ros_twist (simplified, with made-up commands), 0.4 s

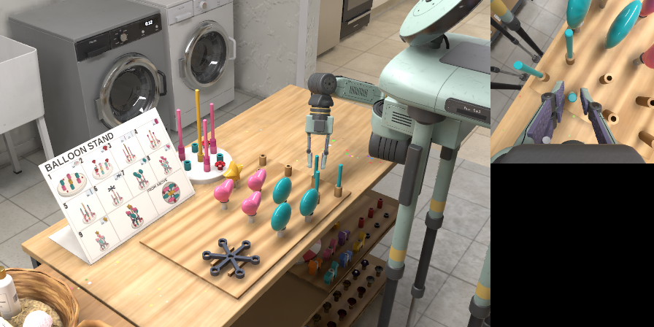R 452 24 100, -21 37 -90, 87 50 0, 28. Base. Camera -307 1350 1068, 52 -66 -54, -79 -62 -1

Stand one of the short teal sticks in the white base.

twist: {linear: {x: 0.000, y: 0.000, z: -0.010}, angular: {x: 0.00, y: 0.00, z: 0.00}}
gripper: {position: 0.000}
cmd_vel: {linear: {x: 0.000, y: 0.000}, angular: {z: 0.000}}
